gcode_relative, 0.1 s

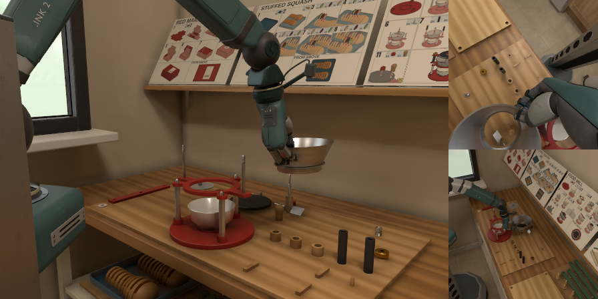R 357 -475 218, 61 -41 -67, -63 25 -73, 0, tips 15 39 124, 24 53 125, 7 54 125. Base. Camera -472 -365 382, 98 4 -18, 4 -100 0

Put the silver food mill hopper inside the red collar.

G91 G1 X-2.0 Y22.1 Z15.6 A0.0 B0.0 C1.0 S0.0
